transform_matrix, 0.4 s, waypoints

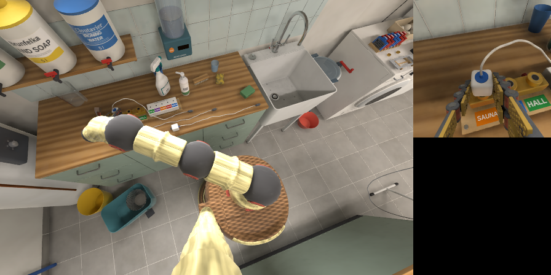R 638 647 103, 78 -6 -63, -8 -100 0, 37. Camera 33 192 976, 35 -8 -93, -20 -98 1
matrix: 0.626 -0.083 0.775 0.638 -0.053 -0.997 -0.064 0.647 0.778 -0.001 -0.628 0.103; gripper: 0.037

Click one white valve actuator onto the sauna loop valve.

matrix: 0.626 -0.082 0.776 0.638 -0.053 -0.997 -0.062 0.646 0.778 -0.003 -0.628 0.080; gripper: 0.000
